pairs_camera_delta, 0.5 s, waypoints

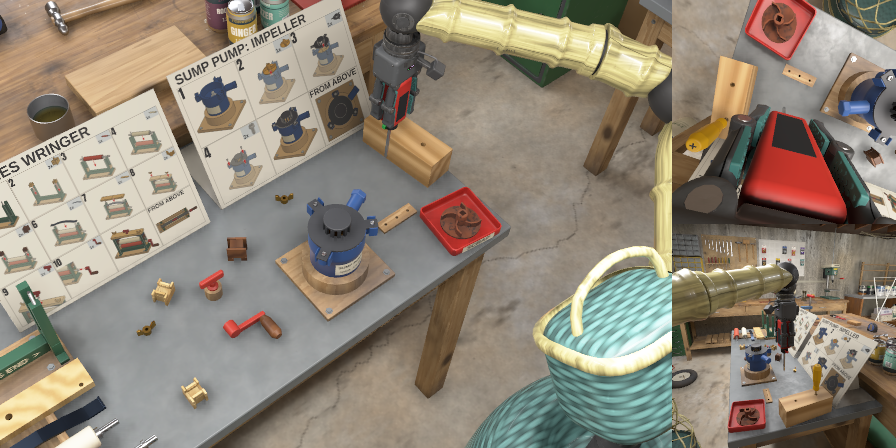R 106 -219 1543, -4 61 80, -70 55 -46, 42. Base. Camera 1371, 3 -59 -80

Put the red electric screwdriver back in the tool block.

position x=+81 y=-42 z=+84 rotation rx=+0.7 ry=-0.1 rz=+0.0 grip=-10 | base forward=+0 left=+0 turn_left=+0.0
